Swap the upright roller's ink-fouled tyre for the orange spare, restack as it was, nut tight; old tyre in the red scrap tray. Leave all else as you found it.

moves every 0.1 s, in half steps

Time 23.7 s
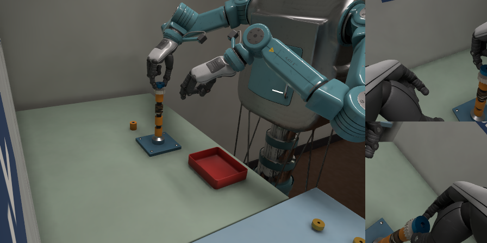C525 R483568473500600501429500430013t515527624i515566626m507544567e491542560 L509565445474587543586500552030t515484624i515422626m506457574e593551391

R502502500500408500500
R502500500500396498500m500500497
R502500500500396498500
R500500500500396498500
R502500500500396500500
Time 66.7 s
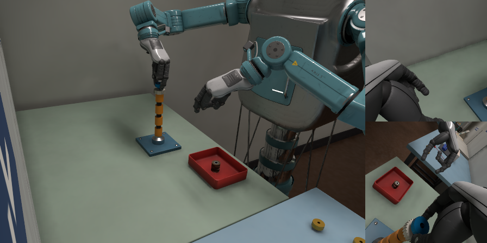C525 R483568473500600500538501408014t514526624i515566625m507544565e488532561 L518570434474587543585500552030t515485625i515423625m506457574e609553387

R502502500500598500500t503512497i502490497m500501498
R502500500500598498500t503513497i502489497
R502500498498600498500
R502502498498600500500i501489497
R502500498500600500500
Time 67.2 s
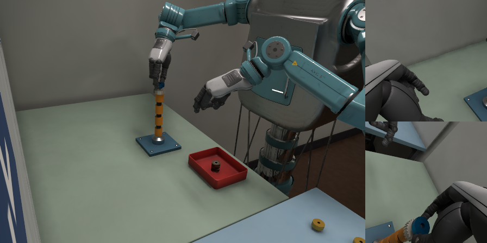C525 R483568473500600500453500412014t513526624i516565625m507545563e489533566 L518570434474587543585500552030t515485625i515423625m506457574e609553387

R502500498500594500500t504509498i501492498e495508443
R503500496500560500500t501503499i500497499
R502500498500524500500t500499500i500501500
Rt500499500i500501500
Rt501498500i501502500
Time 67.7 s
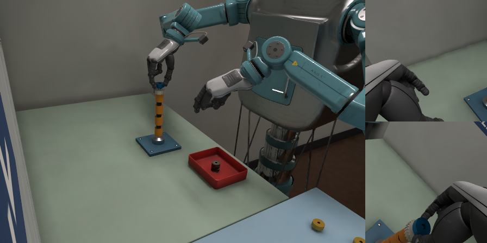C525 R483568473500600499419499441017t512525624i516567625m507545563e488534559 L518570434474587543585500552030t515485625i515422625m506457574e609553387

Rt501498500i501502500
Rt501495500i500506500m500499502
R498500500t501494500i499508500m500499505
Rt501495500m500500506
Rt501497500m500500506
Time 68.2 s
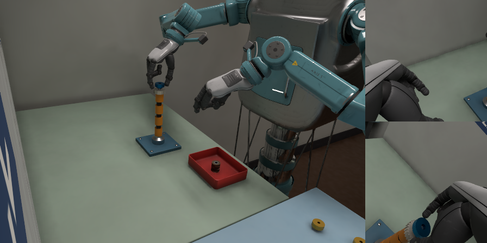C525 R483568473500600500419500441026t514519624i515575625m507544567e488534558 L518570434474587543585500552030t515485625i515423625m506457574e609553387

Rm500500506
Rt501499501m499499505
R502500502
R509500509
R516502518
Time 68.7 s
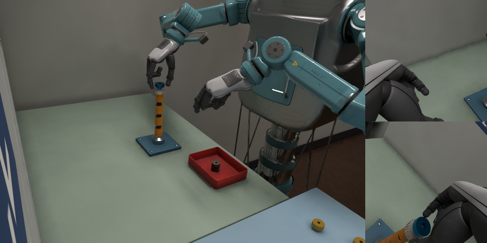C525 R484568473500600500419500441028t515517625i515576625m506543574e488534559 L518570434474587543585500552030t515485625i515423625m506457574e609553387

R510502530
R505500537
R515500538
R532500530i500495500
R541500509i501494500
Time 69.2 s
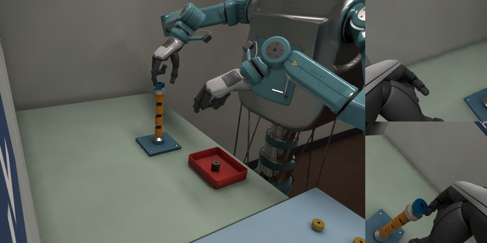C525 R487568482500600500419499442030t515517625i514581625m506543574e489534566 L518570434474587543585500552030t515485625i515423625m506457574e609553387

R542500489i501493500
R532502468i502494500
R514502453i502498500
R488502456
R468502470i500505501e497494479
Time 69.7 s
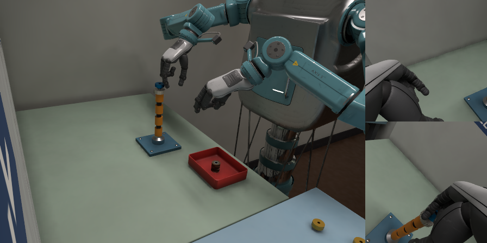C525 R493568475500600500419500441025t515517625i516569625m506543574e489536558 L518570434474587543585500552030t515485625i515423625m506457574e609553387

R459500491i499506501e496488503
R456500510i499508501
R466502532i498507500
R482502546
R511500542i498497499
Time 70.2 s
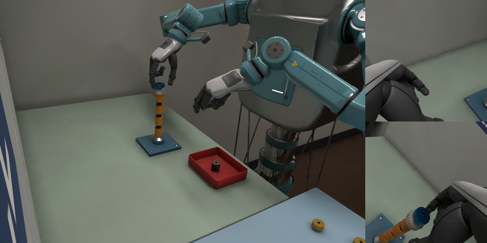C525 R485569478500600500419500441031t515517625i515581626m506543574e489534564 L518570434474587543585500552030t515485625i515423625m506457574e609553387

R531500528i499495499
R539500507
R542500489i501494500
R532500468i502495500
R514502453i502498500
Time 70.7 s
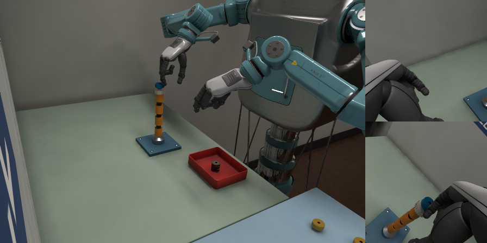C525 R492568481500600499419499442027t515517625i514574625m506543574e489535563 L518570435474587543585500552030t515485625i515422625m506457574e609553387

R488502456
R468502468i500505501
R457502490i499506501
R454502510i498508501
R466502530i498506501
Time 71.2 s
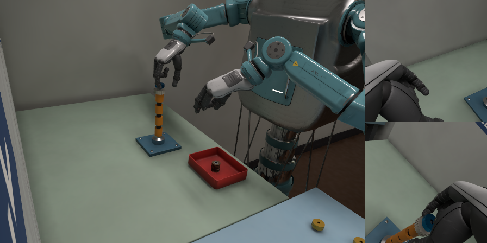C525 R489568473500600499420500440027t515517625i517575625m506543574e488535559 L518570434474587543585500552030t515485625i515423625m506457574e609553387

R484502542i498501500e502488545
R511500540i499498500
R531498528i499496500
R539500509i500495500
R542500489i501493500
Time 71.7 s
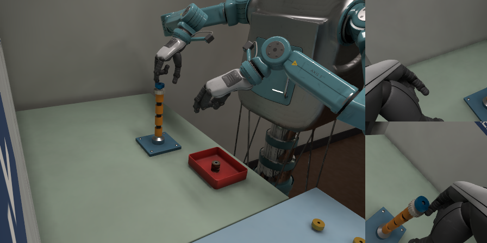C525 R489569483499600500419499442031t515517625i513581626m506543574e489534567 L518570434474587543585500552030t515485625i515422625m506457574e609553387

R533500466i502492500
R516502452i502496500
R488502456i502501500
R468502470i501505500
R457500490i500507500
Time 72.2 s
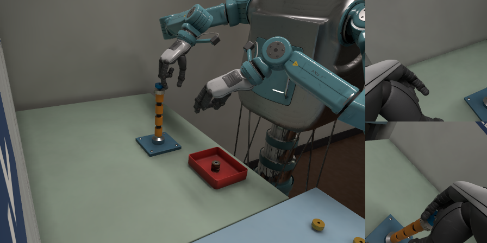C525 R491569474500600500419500441024t515517625i517569625m506543574e488535557 L518570434474587543585500552030t515485625i515423625m506457574e609553387

R455500508i498508500
R466500530i498507500
R484502544
R511502542i498498500
R531500528i499495500 L502500500
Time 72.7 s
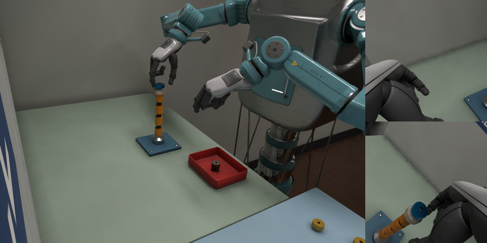C525 R486569481500600500419500441031t515517625i515582625m506543574e489535566 L518570434474587543585500552030t515485625i515423625m506457574e609553387

R539500507i500494500e498498498
R542500489i501493500
R532500468i502493500
R514500453
R488502456i501501501
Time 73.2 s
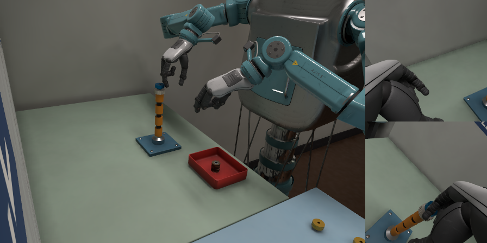C525 R494569477500600500419500441025t515517625i515571625m506543573e489535560 L519570434474587543585500552030t515485625i515423625m506457574e609553387

R468502468i500504501
R455502490i500506501
R453500506i499508501
R457500506i498507500
R468500498
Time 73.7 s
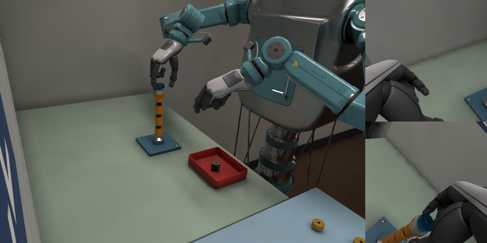C525 R485569474500600500419500441029t515517625i516578626m506543574e488535560 L518570434474587543585500552030t515485625i515422625m506457574e609553387

R485498492i499499500
R495498493i500498500
hold
hold
R500500500
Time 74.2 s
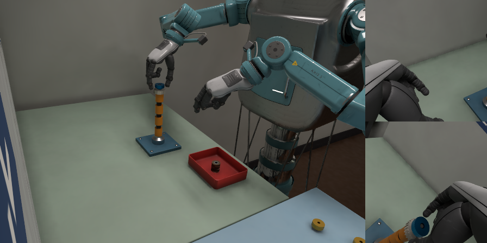C525 R483569473500600500419500441028t515517625i515577626m506543574e488535559 L518570434474587543585500552030t515485625i515423625m506457574e609553387

R506500503
R515502510
R515502522
R508502533
R507502537
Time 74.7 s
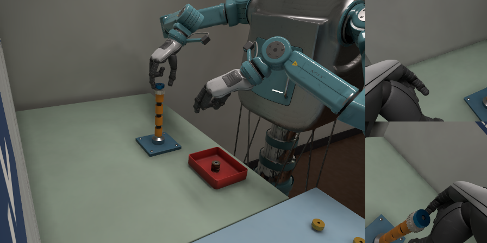C525 R485569477500600500419499441030t515517625i515580626m506543574e489535563 L518570434474587543585500552030t515485625i515423625m506457574e609553387

R522500535i500495500
R538500521i500494499e500496512
R544500500i501493499
R537500479
R524500459i502497500
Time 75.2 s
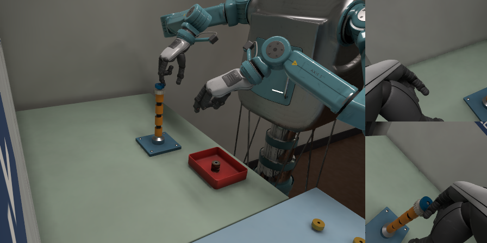C525 R492569481500600499419499442026t515517625i514572624m506543573e489535564 L518570435474587543585500552030t515485625i515422625m506457574e609553387

R500502456i501501501
R477502463i500504501
R462502479i500506501
R454502500i499509501
R459502521i498509501
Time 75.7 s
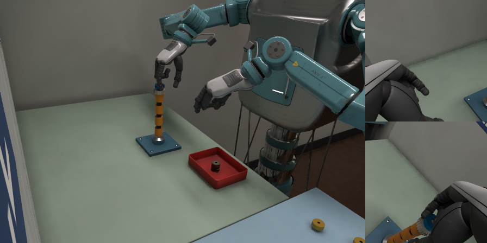C525 R488569473500600499420500440027t515517625i517574625m506543574e488535558 L518570434474587543585500552030t515485625i515423625m506457574e609553387

R473502539i498506500
R500500542i498500500
R522500535i499497500
R536500519i499495500
R542500500i501493500
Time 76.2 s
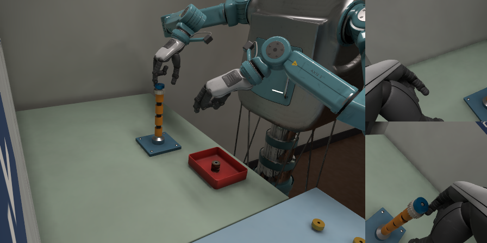C525 R488569482500600500419499442032t515517625i513583626m506543574e489535567 L518570434474587543585500552030t515485625i515422625m506457574e609553387

R539500479i502492500e496500467
R528500457i502492499
R500502452i502499500
R475504460
R455502476i500505501
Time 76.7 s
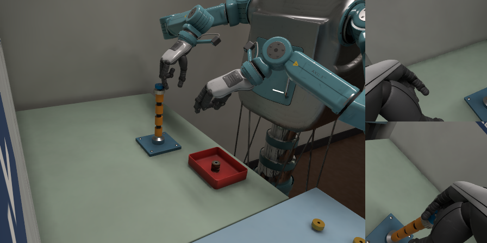C525 R492569474500600500419500441024t515517625i517568625m506543574e489535558 L518570434474587543585500552030t515485625i515422625m506457574e609553387

R441500488i499508501
R446500499500478500500t500502499
R467500504500434500500t500502500i498503500
R490500503500404500500t500501500i499500500
R500498500500396500500
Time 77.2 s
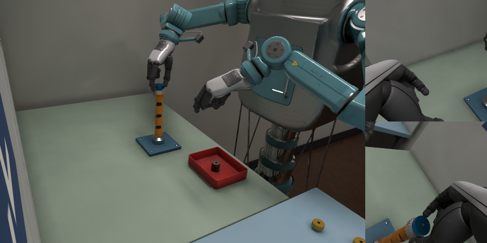C525 R483569474500600501449501414026t515519625i515576626m506543574e489533566 L518570434474587543585500552030t515485625i515423625m506457574e609553387

R500498498498396500500i500499500
R498498498498398500500i500499500
R496498499498398500500
R500500498498394500500
R502500498498390500500
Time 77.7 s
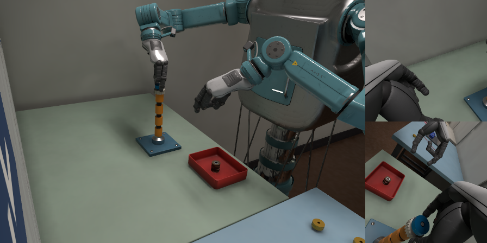C525 R483569473500600500539500408026t515519625i515576626m506543574e488532562 L518570434474587543585500552030t515485625i515423625m506457574e609553387

R502500498500388500500
R500498498500390502500
R500500500500390502500e504474392
R500500500500388502500
R502500500502388502500e518450393
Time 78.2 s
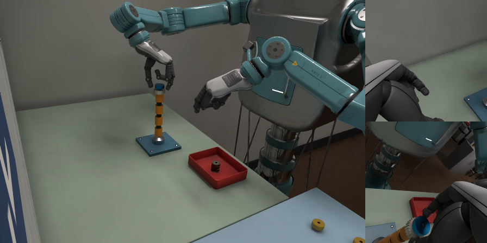C525 R483569473501600499599499483026t515519625i515576626m506543574e488528536 L518570434474587543585500552030t515485625i515422625m506457574e609553387

R502500500502402502500e518442410
R498498502502444502500
hold
hold
hold
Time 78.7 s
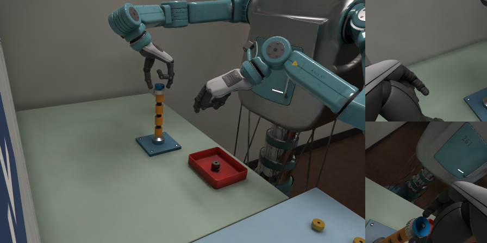C525 R483569473500600500596500527026t515519625i515576626m506543574e491521525 L518570434474587543585500552030t515485625i515422625m506457574e609553387

Rt500502500i500498500
R500500500500498500500t500507500i500493500
Rt500508500i500491500
Rt501508499i501492499
Rt500502500i500497500
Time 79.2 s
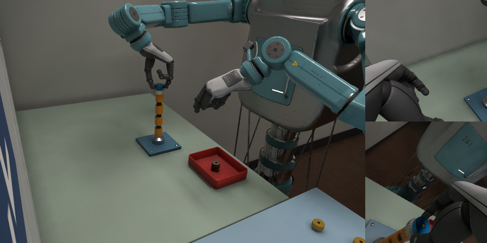C525 R483569473500600500596500528015t515526624i516569626m506543574e491521524 L518570434474587543585500552030t515485625i515422625m506457574e609553387

Ri500497500
Rt501509497i501489497m500500499
Rt501519495i502480494m501500497
Rt502523493i503476492
Rt502522493m500500497
Rt502522493m500500497
Rm500500497
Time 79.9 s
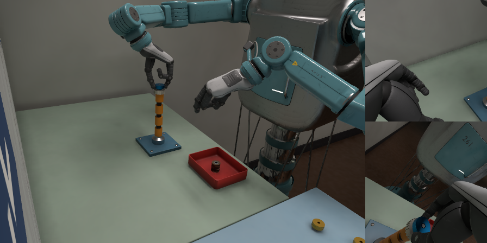C525 R483569473500600500596500528012t515528624i515566625m506544570e491521524 L518570434474587543585500552030t515485625i515423625m506457574e609553387

R500500498500502500500t502521493m500500497
R500500498500532500500t501514496i502484495m500500497
R498500500500572500500t501509498i501489497m500500497e477508566
R498500500500596500500t501511497i502487496m500500497
R498500500500604500500t501513497i503485496
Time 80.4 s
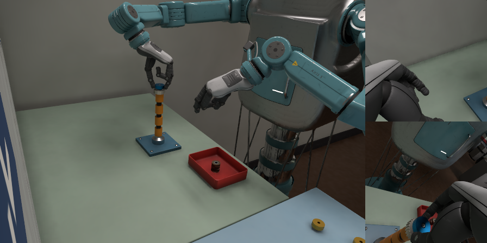C525 R483569473500600500599500487013t515528624i515567625m507544565e488522535 L518570434474587543585500552030t515485625i515423625m506457574e609553387

R500500500500608500500t501516496i503482495m500501498e485510613
R498500500498608500500t501518495i503480494
R498500500498600500500t502521493i503478492m500501499
R500500500498590500500t501522493i503476492e502490579
R500502500498584500500
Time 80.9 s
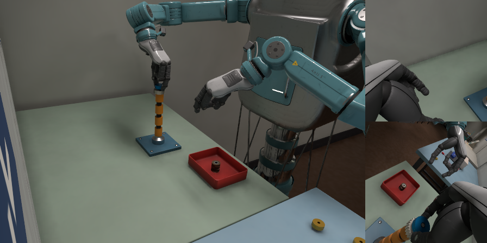C525 R483569473499600501551501414013t516528624i516566625m507545563e486523561 L518570434474587543585500552030t515485625i515422625m506457574e609553387

R498500500498582500500
R498500500498580500500i503477492
R498502500498580500500
R498502500500580498500
R498502500500582498500
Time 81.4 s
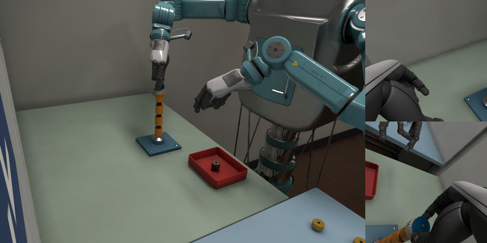C525 R483569473500600500480500402013t515528624i515566625m507545563e487519569 L518570434474587543585500552030t515485625i515423625m506457574e609553387

R498500500500582500500
R498500500500582500500e494500467
R498502500500582500500t502521493i504478492
R498502500500582502500t501515496i503485496
R498500500500582500500t500510497i501489497
